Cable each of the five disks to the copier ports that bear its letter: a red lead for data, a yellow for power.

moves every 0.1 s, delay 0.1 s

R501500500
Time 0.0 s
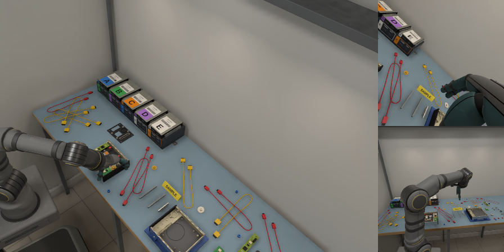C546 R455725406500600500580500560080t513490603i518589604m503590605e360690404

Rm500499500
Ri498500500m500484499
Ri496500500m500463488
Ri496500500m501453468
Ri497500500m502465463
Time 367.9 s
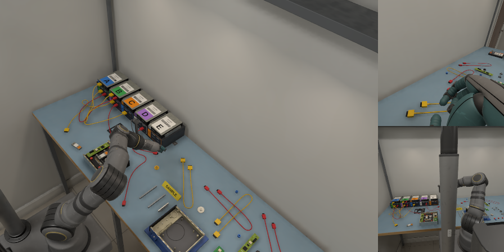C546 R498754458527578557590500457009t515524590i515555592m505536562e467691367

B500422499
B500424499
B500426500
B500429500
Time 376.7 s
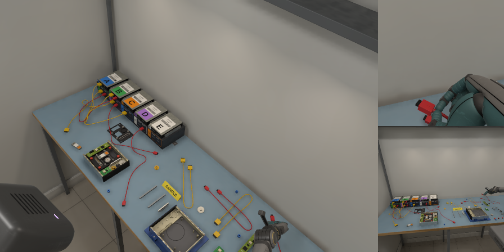C546 R618777391497576565600500505000t515530591i516542592m505537555e552722294

R506450443530500502500i501492495
R506449446532500502500t500509495i501492494m500501499e483511435
R506447451533501502500t500510495e485531439
R507444457533502502500i502491494
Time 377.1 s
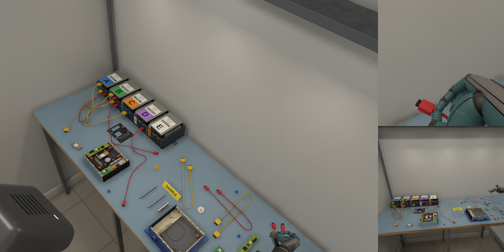C546 R620762374495554584600500505000t515530591i516542592m505537553e548720273

R508438466533503501500
R508433474532504500500
R506428485527505500500
R504423495520506500500
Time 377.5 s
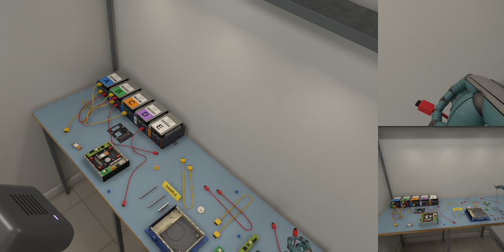C546 R622743363497523597600500503000t515530591i516542592m505538553e544732259

R500420507512506500500e483417520
R496419516506507500500e477408533
R493419524503507500500t500508496i502492495e471413543
R490421531501507500500t500506497i501494496e468422550
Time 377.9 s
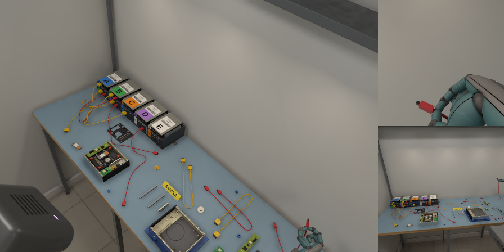C546 R622720363503506600600500497000t515530591i516542592m505538553e540714262

R488424537500507500500t500505498i501495497e467434554
R486426542500507500500m500499501e468447556
R486429544500507499500
R486430544501506499500
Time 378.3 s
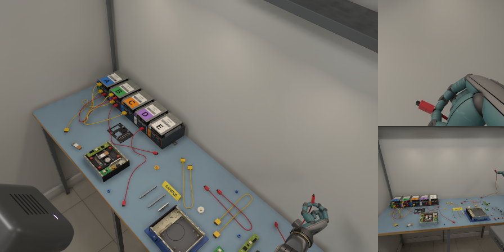C546 R620697373510506599600501490000t515530591i516542592m505538553e531693277

R486432538501505499500m500500501
R487434531501504500500t500506497i501494496
R488438523500503500500t500505497i501495496
R488443519500503500500
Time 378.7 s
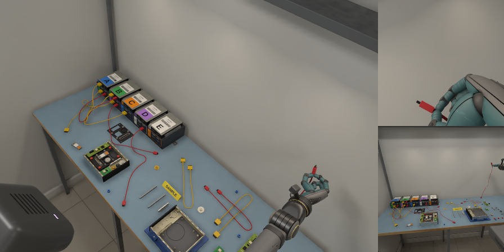C546 R616677385515505599599500485000t516530591i517542592m506537554e525686291

R486453521500504499500t499506497
R483463526502506499500t500507497i501494496m500500499
R478475533503509499500t500505498i501495497
R474483537504511498500
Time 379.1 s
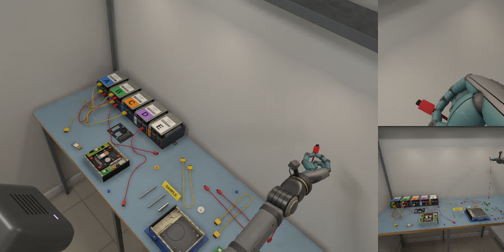C546 R612662392519505598598500481000t516530591i517542592m506537554e524685298

R470489537504512498500m500500501
R468491536504512498500
R466494534504511498500e476498529
R464496533504511498500
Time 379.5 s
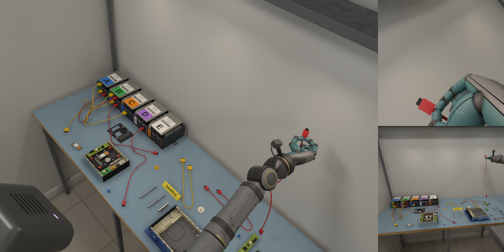C546 R604657403530502595595499470000t515530591i516542592m506537554e516683310

R461498531504510498500
R459498529504510498500
R459499528504510498500
R458499527503510498500
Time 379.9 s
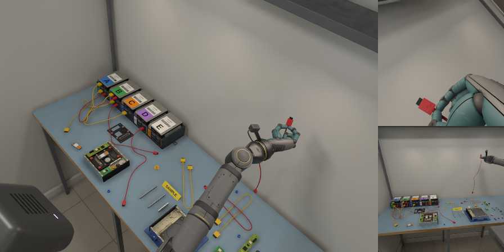C546 R593656413540497592592499460000t515530591i516542592m506537555e510683317

R457500524503510498500
R455500520503510498500
R453500515503509499500
R452500512503509499500
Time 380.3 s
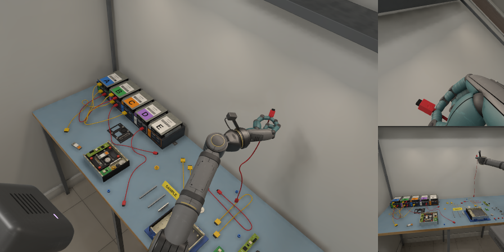C546 R581656420549494587587498451000t515530591i516542592m506537555e507685323

R451500509503508499500
R451499506503508499500
R451499504503508498500
R451500501502508499500
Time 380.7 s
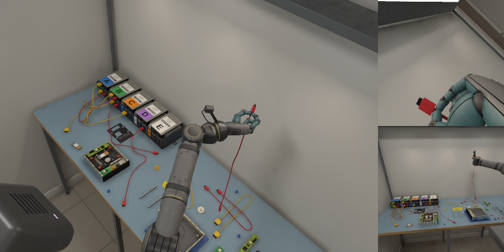C546 R566656423557491582582499443000t515530591i516542592m506537555e502685327

R452500499502508499500
R453500497502508499500
R455499495502507499500
R458499494502507499500
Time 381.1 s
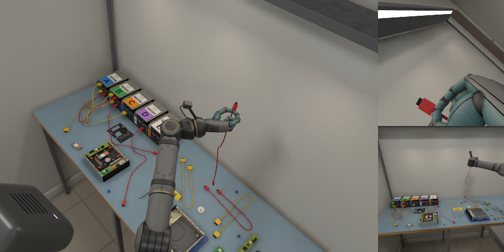C546 R552656424563488577577499436000t515530591i516542592m506537555e497686330

R463500494502506499500
R468500494502505499500
R473500494502504499500
R479500494
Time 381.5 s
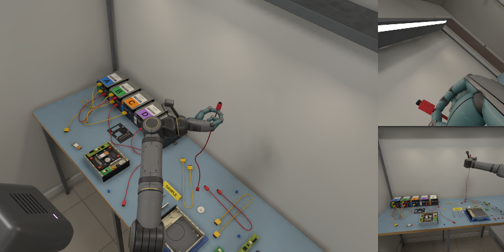C546 R539656422568486572573499431000t515530591i516542592m506537555e493687331

R484499495501503500500
R490499497
R494499498
hold
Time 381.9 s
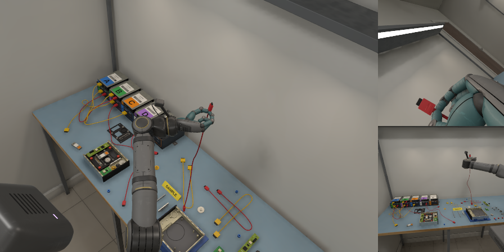C546 R533656421570485570571500429000t515530591i516542592m506537555e491687332

hold
hold
R502500499
hold
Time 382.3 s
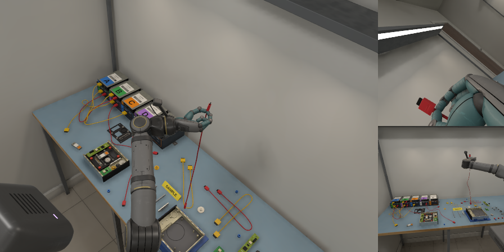C546 R532656420570485569570500429000t515530591i516542592m506537555e491688332

hold
hold
hold
hold
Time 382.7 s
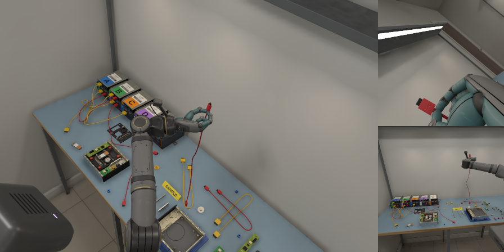C546 R532656420570485569570500429000t515530591i516542592m506537555e491687332

hold
hold
hold
hold
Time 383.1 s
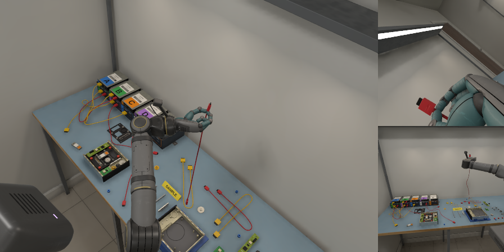C546 R532656420570485569570500429000t515530591i516542592m506537555e491687332

hold
hold
hold
hold
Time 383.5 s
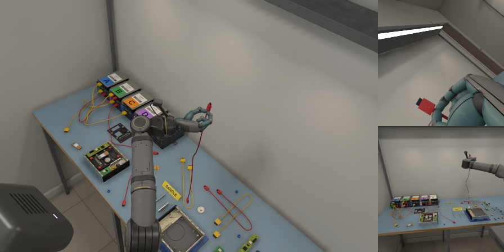C546 R532656420570485569570500429000t515530591i516542592m506537555e491687332

B500501500
B500506500
B500513500
B500521500
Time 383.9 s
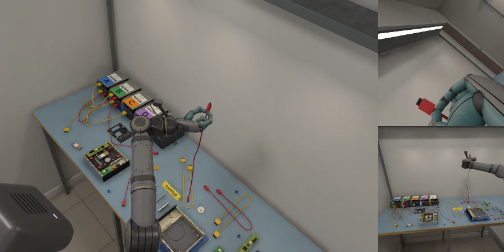C546 R532656421570485569570500429000t515530591i516542592m506537555e490687333

R500500501 B500528500
B500534500
B499540501
B499546501
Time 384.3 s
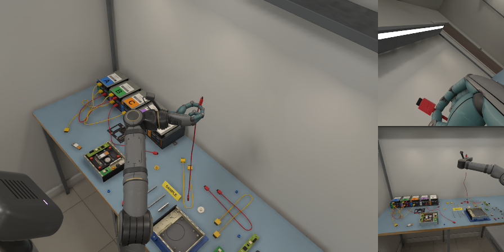C546 R525656428570485569570500429000t515530591i516542592m506537555e483687340

B499553500
B500558500
B500562500
B500566501
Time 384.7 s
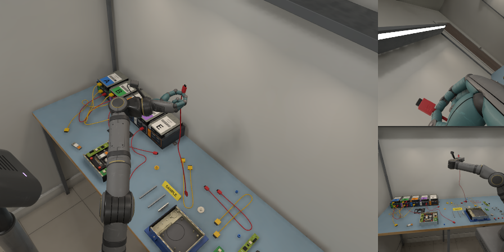C546 R511656442570485570570500429000t515530591i516542592m506537555e469687354

B499570500
B499574501
B499576500
B500578501
